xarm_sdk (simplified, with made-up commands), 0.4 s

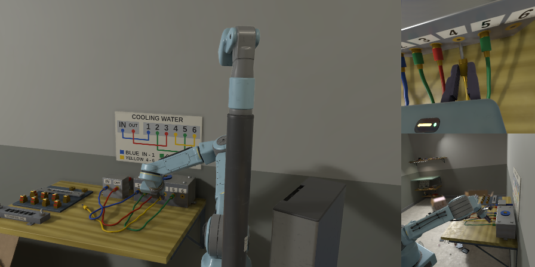R 570 -302 63, 21 -58 -78, -94 -33 -1, 15. Base. Camera -356 754 636, 55 -81 -20, -82 -57 2
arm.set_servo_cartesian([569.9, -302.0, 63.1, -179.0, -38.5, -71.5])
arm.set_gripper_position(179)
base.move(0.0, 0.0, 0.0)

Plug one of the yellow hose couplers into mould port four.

arm.set_servo_cartesian([574.8, -314.8, 61.9, -179.0, -38.4, -70.8])
arm.set_gripper_position(4)
